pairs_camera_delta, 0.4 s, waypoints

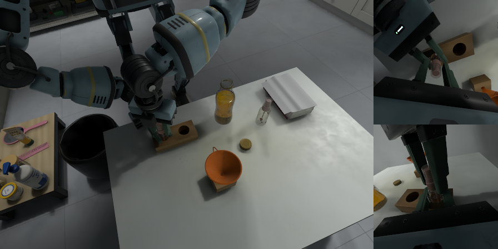R -71 36 614, 58 75 -32, -82 51 -28, 28. L -78 15 590, 8 56 82, 96 18 -22, 34. Base. Camera 565, -8 -57 -82

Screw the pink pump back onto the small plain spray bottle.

R: position x=+0 y=+0 z=+0 grip=-8 | L: position x=+3 y=+0 z=+0 rotation rx=-4.1 ry=-27.9 rz=-41.2 | base forward=+0 left=+0 turn_left=+0.0
